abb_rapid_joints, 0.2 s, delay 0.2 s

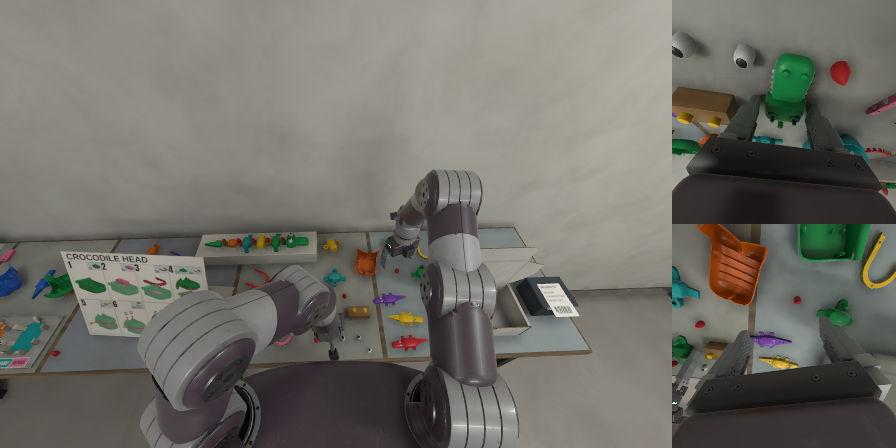R joints 6 67 -13 99 -1 27 153, 512 -235 123, 1 0 -100, 37 -93 1, 94. L joints -42 26 89 58 -127 21 167, 352 7 19, 42 -1 -91, 3 100 0, 65. Torso joints 799. Base. Head -2 49. Camera 21 -4 892, 65 -2 -76, -4 -100 0
T_ROB_R: MoveAbsJ [5.6,66.6,-13.1,99.0,-0.5,26.9,153.4], vmax, fine, tool0;
T_ROB_R: g_MoveTo 94.0;
T_ROB_L: MoveAbsJ [-42.4,25.8,88.9,58.5,-127.0,20.5,167.0], vmax, fine, tool0;
T_ROB_L: g_MoveTo 64.7;
Set_torso [798.9];
Set_base [0.0,0.0,0.0];
Set_head [-2.2,49.2];

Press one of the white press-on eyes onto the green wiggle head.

T_ROB_R: MoveAbsJ [5.6,66.6,-13.1,98.9,-0.5,26.9,153.4], vmax, fine, tool0;
T_ROB_L: MoveAbsJ [-41.9,20.4,82.7,69.0,-122.9,16.8,158.5], vmax, fine, tool0;
Set_base [0.0,-0.1,0.0];
